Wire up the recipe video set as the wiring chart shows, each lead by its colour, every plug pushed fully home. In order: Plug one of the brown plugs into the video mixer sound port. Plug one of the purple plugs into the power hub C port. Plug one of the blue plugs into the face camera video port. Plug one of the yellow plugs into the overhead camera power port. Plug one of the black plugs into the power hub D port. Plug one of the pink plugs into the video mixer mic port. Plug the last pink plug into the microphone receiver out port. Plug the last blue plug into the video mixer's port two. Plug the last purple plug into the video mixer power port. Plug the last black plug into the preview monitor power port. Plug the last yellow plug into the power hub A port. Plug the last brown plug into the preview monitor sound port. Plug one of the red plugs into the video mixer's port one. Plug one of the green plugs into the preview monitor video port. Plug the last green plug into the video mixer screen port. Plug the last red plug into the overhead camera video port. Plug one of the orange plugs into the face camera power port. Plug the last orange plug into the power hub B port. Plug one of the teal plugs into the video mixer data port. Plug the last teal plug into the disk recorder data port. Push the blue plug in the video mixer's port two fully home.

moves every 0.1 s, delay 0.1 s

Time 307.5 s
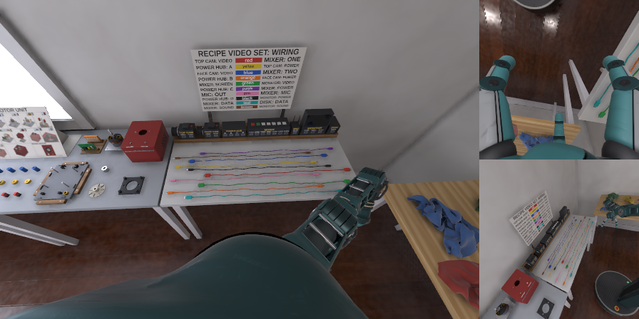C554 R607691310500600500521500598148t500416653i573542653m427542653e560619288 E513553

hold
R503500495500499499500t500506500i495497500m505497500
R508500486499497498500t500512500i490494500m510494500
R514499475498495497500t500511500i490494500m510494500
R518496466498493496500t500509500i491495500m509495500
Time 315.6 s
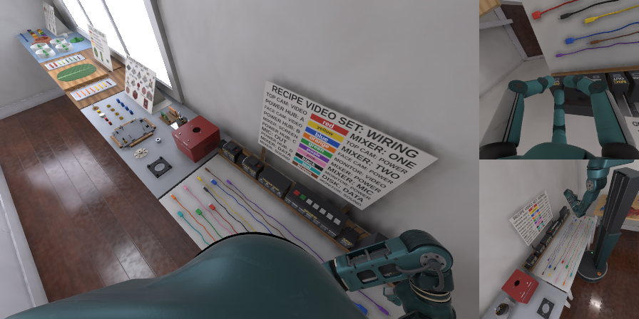C554 R615660245529595488498513599019t500482652i515509652m485509652e544644254 E513553

B500498542
B500498536
B500498529
B500498522
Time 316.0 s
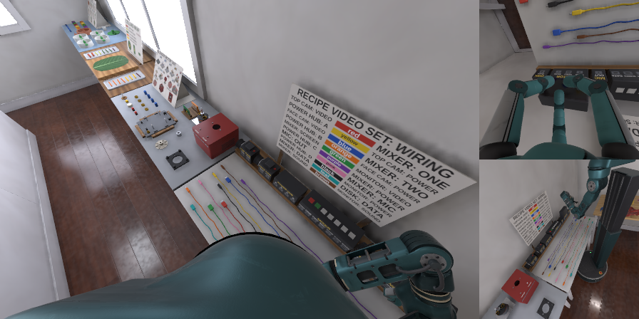C554 R615660245529595488498513599019t500482652i515509652m485509652e544644255 E513553

B500498515
R500500499 B500498508
hold
hold
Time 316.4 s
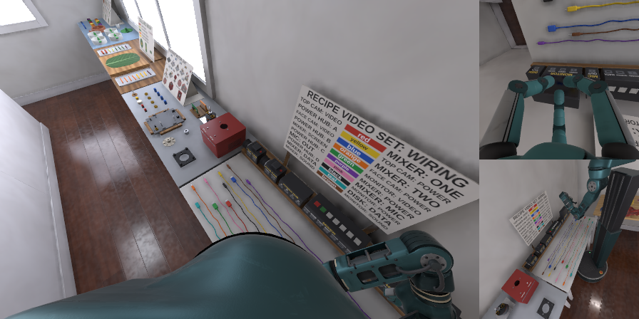C554 R615660245529595488498513599019t500482652i515509652m485509652e544644255 E513553

hold
B500500500 E492499
E468496
E436493
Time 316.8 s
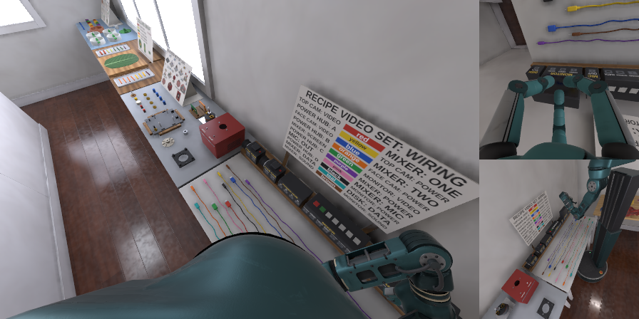C553 R614661247529595489496513599019t500482652i515509652m485509652e543644256 E512553

E409490
E400489
E411490
E441493
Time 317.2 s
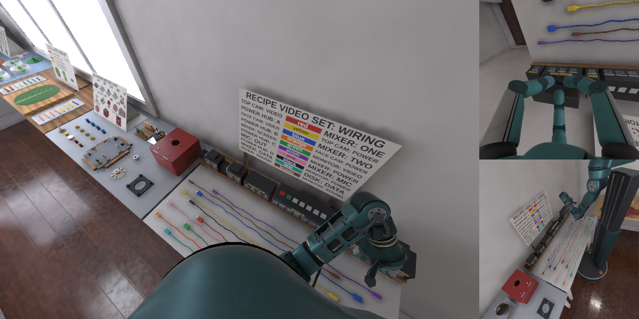C551 R602661285532595500461513591019t500482652i515509652m485509652e532645268 E491551

hold
hold
hold
hold
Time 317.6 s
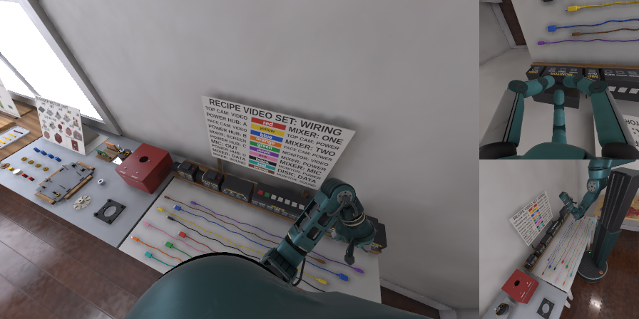C550 R593662299531595505448513584019t500482652i515509652m485509652e527645272 E482550

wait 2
R493506504502499501500
R484513509505498503500
R475519513508497505500
R468523516510496506500
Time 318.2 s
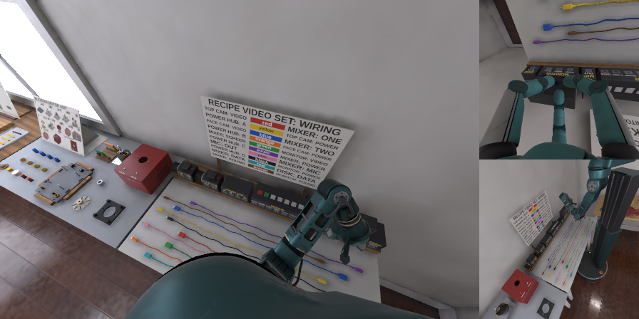C550 R590664302529595508446509584019t500482652i515509652m485509652e524646271 E482550

R463526519511495507500
R460527520512496508500
R457526521512496509500
R456524521511497510500
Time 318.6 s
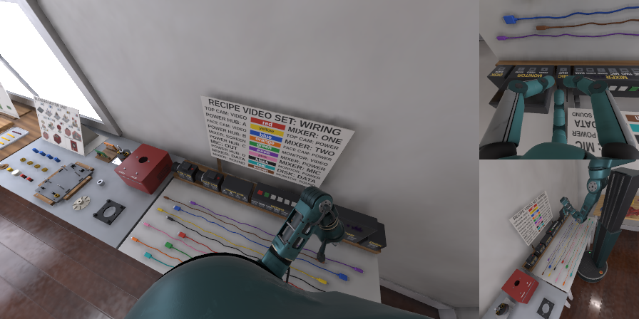C550 R574675310519595525441491580019t500482652i515509652m485509652e516651265 E482550

R455521521511497511500
R454519521510498512500
R453517521509498512500
R452516521509499513500
